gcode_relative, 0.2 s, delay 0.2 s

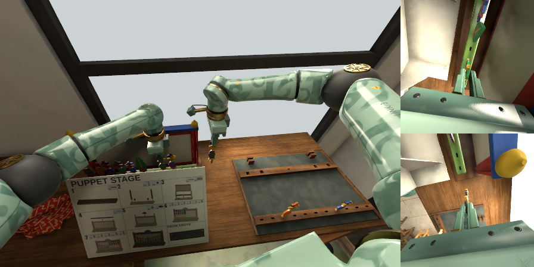R 483 -203 250, 0 1 -100, 98 -18 0, 4. L 516 7 185, -1 1 -100, 98 -18 -1, 11. Base. Camera 106 -25 684, 69 -22 -69, -31 -95 0

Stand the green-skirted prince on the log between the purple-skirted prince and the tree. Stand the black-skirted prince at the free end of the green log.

T1 G91 G1 X0.0 Y0.0 Z0.0 A0.0 B0.0 C0.0 S0.0
T2 G91 G1 X-0.4 Y0.2 Z13.5
